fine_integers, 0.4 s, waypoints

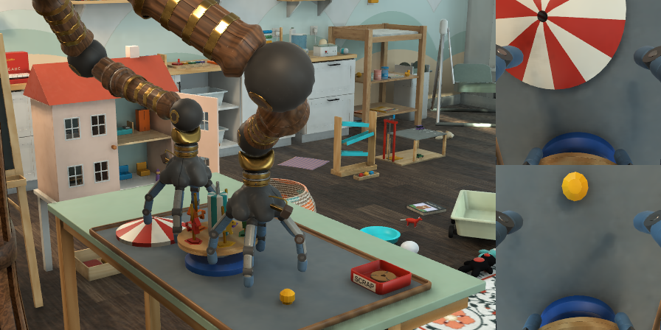R 485 -163 66, -1 -2 -100, -81 58 0, 181, tips 0 -100 179, 99 0 179, -8 101 178, -103 10 178. L 432 150 66, -3 4 -100, 57 82 2, 181, tips 0 100 179, 100 0 179, -10 -101 178, -103 -11 178. Camera -140 -1477 679, 40 88 -26, 91 -42 -1
48479,-16305,6564,14304,-27766,212,18128,0,-9999,17895,9949,-1,17899,-840,10089,17822,-10319,950,17799,43158,15016,6615,-9356,-29612,-431,18077,0,9986,17876,9965,24,17868,-960,-10051,17826,-10251,-1113,17756

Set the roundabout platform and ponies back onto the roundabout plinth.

48585,-17327,6769,14406,-27724,113,16928,0,-9997,17897,9980,-2,17892,-3174,8926,17660,-8804,2639,17790,42846,16047,6846,-9437,-29634,-349,16996,0,9985,17875,9925,24,17913,-2753,-8976,17743,-9032,-2509,17843
